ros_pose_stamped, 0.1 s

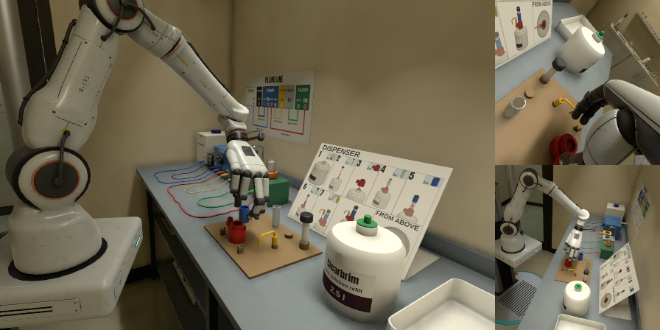R 480 174 867, -16 -4 -99, 37 -93 -2, 67, tips 21 22 176, 33 111 178, 9 111 178, -14 57 94, -30 55 85. Base. Camera 353 -560 1182, 17 96 -24, 99 -17 2
pose: {position: {x: 0.4801, y: 0.1735, z: 0.8672}, orientation: {x: 0.979, y: 0.187, z: -0.084, w: 0.003}}
gripper: {position: 0.0674}
thumb: {thumb_x: 0.0214, thumb_y: 0.0222, thumb_z: 0.1764}
index: {index_x: 0.0332, index_y: 0.1106, index_z: 0.1780}
middle: {middle_x: 0.0090, middle_y: 0.1112, middle_z: 0.1775}
ring: {ring_x: -0.0140, ring_y: 0.0570, ring_z: 0.0943}
little: {little_x: -0.0305, little_y: 0.0552, little_z: 0.0852}
base: {forward: 0.0000, left: 0.0000, turn_left: 0.000}

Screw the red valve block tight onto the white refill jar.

pose: {position: {x: 0.4730, y: 0.1697, z: 0.8665}, orientation: {x: 0.993, y: 0.080, z: -0.085, w: -0.010}}
gripper: {position: 0.0679}
middle: {middle_x: 0.0090, middle_y: 0.1105, middle_z: 0.1780}
ring: {ring_x: -0.0141, ring_y: 0.0578, ring_z: 0.0938}
little: {little_x: -0.0302, little_y: 0.0552, little_z: 0.0855}
base: {forward: -0.0001, left: 0.0000, turn_left: 0.000}
